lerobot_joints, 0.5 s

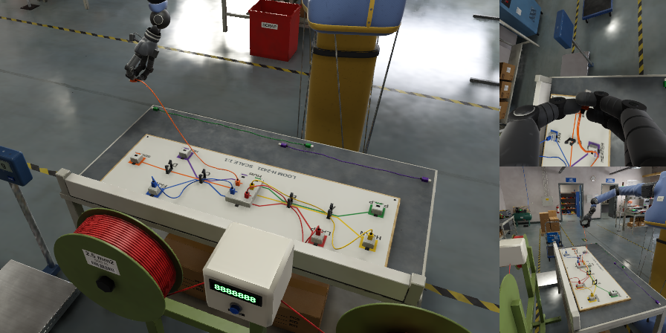R joints 80 106 -97 114 -58 -34 -70, 464 -876 309, 29 -45 -84, -89 20 -41, 0, tips 0 -13 161, 15 -1 156, -15 17 162. Torso joints 931. Base. Camera 1975 -197 1184, -76 -10 -64, -13 99 0
{"j1.pos": 80.0, "j2.pos": 105.6, "j3.pos": -97.2, "j4.pos": 114.1, "j5.pos": -57.9, "j6.pos": -33.7, "j7.pos": -69.9, "grip.pos": 0, "thumb_x.pos": 0.0, "thumb_y.pos": -13.5, "thumb_z.pos": 160.7, "index_x.pos": 15.2, "index_y.pos": -1.2, "index_z.pos": 156.2, "middle_x.pos": -15.2, "middle_y.pos": 16.6, "middle_z.pos": 162.3, "t1.pos": 930.7, "forward.pos": 0.0, "left.pos": 0.0, "turn_left.pos": 0.0}

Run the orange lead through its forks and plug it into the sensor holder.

{"j1.pos": 85.0, "j2.pos": 100.1, "j3.pos": -88.1, "j4.pos": 111.3, "j5.pos": -66.8, "j6.pos": -29.5, "j7.pos": -76.2, "grip.pos": 0, "thumb_x.pos": 0.0, "thumb_y.pos": -4.1, "thumb_z.pos": 155.7, "index_x.pos": 15.2, "index_y.pos": -1.0, "index_z.pos": 156.3, "middle_x.pos": -15.2, "middle_y.pos": -1.5, "middle_z.pos": 151.8, "t1.pos": 930.6, "forward.pos": 0.0, "left.pos": 0.0, "turn_left.pos": 0.0}
